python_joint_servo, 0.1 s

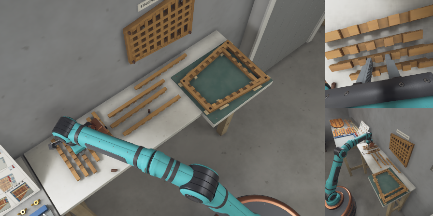R joints -22 33 62 0 85 120, 905 348 31, 0 0 -100, 99 -13 0, 31. Camera 268 433 1419, 33 -32 -89, -70 -71 -1
arm.servo_j([-0.391, 0.569, 1.077, -0.001, 1.491, 2.088])
arm.gripper.move(0.031)

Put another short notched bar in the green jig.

arm.servo_j([-0.391, 0.570, 1.086, -0.002, 1.481, 2.089])
